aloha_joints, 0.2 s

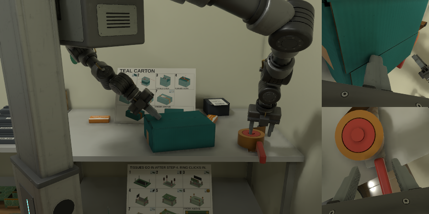R joints 66 38 -108 71 -27 -7 -90, 606 -296 93, 34 25 -91, 51 -86 -4, 58. L joints 42 36 -107 111 15 -41 -37, 401 64 120, 49 -54 -68, 46 -50 73, 0. Torso joints 930. Base. Camera -384 -771 517, 66 69 -30, 72 -69 -1
[0.725, 0.627, -1.868, 1.930, 0.262, -0.719, -0.651, 0.00, 1.144, 0.660, -1.888, 1.247, -0.477, -0.115, -1.563, 0.52, 0.930, 0.000, 0.000, 0.000]

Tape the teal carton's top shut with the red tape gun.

[0.726, 0.625, -1.868, 1.925, 0.256, -0.719, -0.647, 0.00, 1.155, 0.650, -1.913, 1.241, -0.484, -0.126, -1.610, 0.52, 0.930, 0.000, 0.000, 0.000]
